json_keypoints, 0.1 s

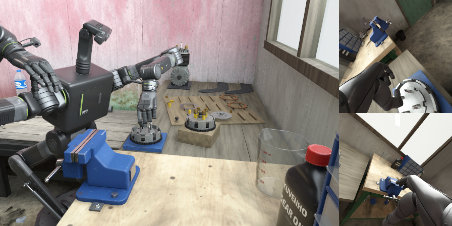R 329 -378 303, 34 0 -94, 94 1 34, 96, tips 15 -12 123, 21 106 124, 4 106 125, -13 107 122, -28 104 102. L 456 -42 101, 5 3 -100, -36 93 1, 18, tips 17 -24 106, 17 -70 107, 7 -44 74, -10 -41 64, -22 -40 58. Base. Camera 1056 -906 541, -46 82 -34, 87 50 2
{"right": {"points": [288.0, -377.6, 415.3, 275.0, -377.9, 282.7, 383.8, -377.2, 322.7], "thumb": [14.9, -12.0, 123.1], "index": [21.1, 105.6, 124.2], "middle": [3.9, 106.3, 125.3], "ring": [-12.5, 106.7, 121.6], "little": [-28.2, 104.4, 102.2]}, "left": {"points": [450.3, -45.5, 220.9, 449.2, -24.9, 101.2, 463.0, -60.1, 101.0], "thumb": [16.9, -23.9, 106.4], "index": [17.0, -69.6, 107.3], "middle": [6.6, -43.8, 73.7], "ring": [-10.1, -41.1, 64.3], "little": [-21.9, -40.3, 58.2]}, "base": [0.0, 0.0, 0.000]}

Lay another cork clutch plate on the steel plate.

{"right": {"points": [287.8, -377.6, 415.5, 274.8, -377.9, 282.8, 383.6, -377.3, 322.9]}, "left": {"points": [449.6, -46.5, 220.8, 448.6, -26.0, 101.1, 462.2, -60.8, 100.8], "thumb": [16.5, -24.1, 106.6], "index": [16.9, -69.0, 107.2], "middle": [6.7, -43.8, 73.8], "ring": [-10.1, -40.0, 65.8], "little": [-21.0, -39.5, 59.8]}, "base": [-0.1, 0.0, 0.000]}
